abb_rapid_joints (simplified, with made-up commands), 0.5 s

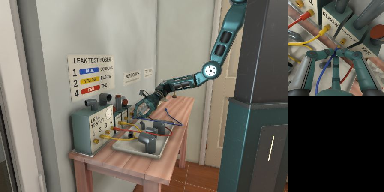R joints -50 9 65 64 -70 28, 259 432 877, 14 70 -70, 96 -27 -8, 10, tips 0 -15 151, 8 4 149, -14 8 151. Torso joints 838. Base. Camera -618 563 1211, 95 -19 -24, -19 -98 1
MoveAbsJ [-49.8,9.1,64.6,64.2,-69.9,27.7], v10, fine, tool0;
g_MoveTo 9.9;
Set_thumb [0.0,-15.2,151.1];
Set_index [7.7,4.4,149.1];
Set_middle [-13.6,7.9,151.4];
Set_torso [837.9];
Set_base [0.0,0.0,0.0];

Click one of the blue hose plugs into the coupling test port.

g_MoveTo 0.0;
Set_thumb [0.0,-11.2,149.1];
Set_index [9.1,4.9,150.2];
Set_middle [-10.6,2.9,149.4];
